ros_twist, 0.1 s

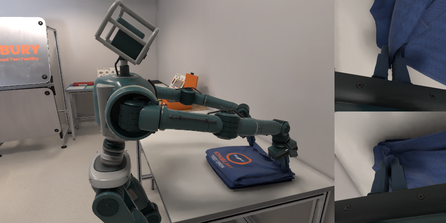R 708 -163 74, 35 7 -94, -93 -6 -35, 6. L 696 74 75, 37 0 -93, -93 -7 -37, 8. Base. Camera 30 -895 581, 18 94 -28, 98 -19 -1

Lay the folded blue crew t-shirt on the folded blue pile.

right_twist: {linear: {x: 0.012, y: -0.005, z: 0.000}, angular: {x: 0.01, y: -0.06, z: 0.00}}
right_gripper: {position: 0.024}
left_twist: {linear: {x: 0.005, y: -0.001, z: -0.001}, angular: {x: 0.01, y: -0.19, z: 0.00}}
left_gripper: {position: 0.024}
cmd_vel: {linear: {x: 0.000, y: 0.000}, angular: {z: 0.00}}
